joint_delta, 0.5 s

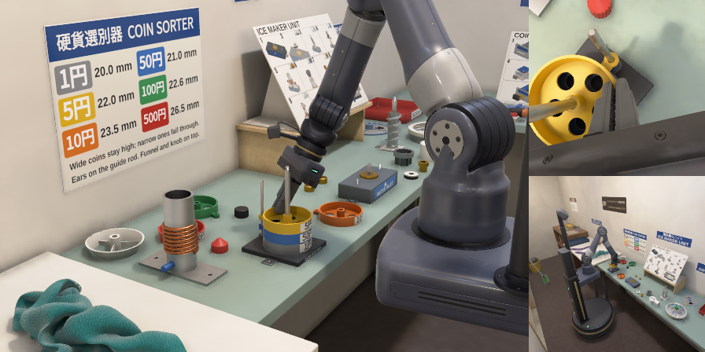R joints 27 41 113 64 30 47, 438 -78 77, 36 33 -87, 73 -68 4, 2. Torso joints 518. Base. Camera -88 1067 586, 41 -85 -33, -90 -44 -1

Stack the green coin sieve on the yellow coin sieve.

R500501499499500502520 B500500500
